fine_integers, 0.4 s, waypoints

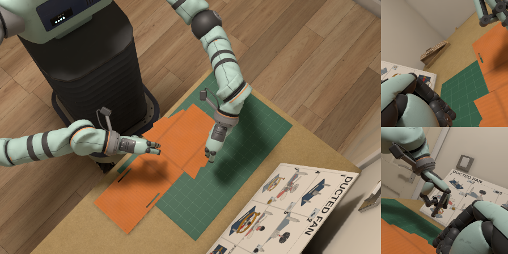R 532 -34 81, 21 59 -78, 80 36 49, 0, tips 18 37 67, 15 39 104, 6 37 62. L 638 67 73, 11 -18 -98, -55 81 -21, 0, tips 18 -37 68, 14 -41 105, 5 -36 63. Base. Camera 866 -196 1186, -27 23 -93, 61 79 1
53156,-3437,8140,-14052,-24947,-9953,0,1782,3678,6747,1480,3924,10432,559,3680,6226,63754,6678,7344,-8939,29357,-3196,0,1753,-3730,6751,1436,-4068,10464,468,-3627,6260,0,0,0

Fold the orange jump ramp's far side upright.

54790,-1330,3518,-12898,-24930,-10908,0,1797,3707,6785,1443,4078,10482,509,3674,6246,64275,6600,3596,-7057,29877,-3633,0,1769,-3783,6811,1407,-4071,10461,463,-3625,6277,-4,1,-1
